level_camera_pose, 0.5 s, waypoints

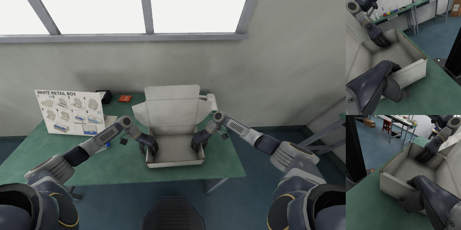R 162 664 315, 5 96 -29, -99 1 -13, 11, tips 17 36 124, 21 62 125, 5 61 124, -13 60 122, -29 62 109. L -141 661 290, 0 94 -33, -100 -1 -2, 36, tips 15 -22 124, 21 -72 126, 4 -73 126, -13 -73 121, -28 -74 109. Base. Head 0 48. Camera 1451, 0 74 67, 100 0 0
R540666329505596471401501487011t500500500i500500500m500500500r500500500l500500500 L465665323500594467400499498036t500500500i500500500m500500500r500500500l500500500 B500500500 E500500

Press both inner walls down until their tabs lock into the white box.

R542669328503592461400500491009m500498499l501500500 L463668322502592461400499495034i499501500m500502500l501500500
